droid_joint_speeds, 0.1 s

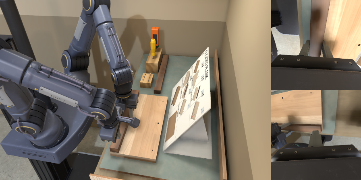R joints -12 11 -14 111 1 58 -2, 391 -188 156, 0 32 -95, 0 -95 -32, 0. L joints -35 38 -2 112 -22 43 142, 364 10 56, 0 -1 -100, 100 0 0, 36. Torso joints 522. Base. Camera 617 -713 798, -21 76 -61, 97 23 -6

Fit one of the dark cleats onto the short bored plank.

[0.27, 0.18, -0.07, 0.34, 0.09, -0.53, -0.39, 0.99, 0.00, 0.00, 0.00, 0.00, 0.00, 0.00, 0.00, 0.53, 0.000, 0.000, 0.000, 0.00]
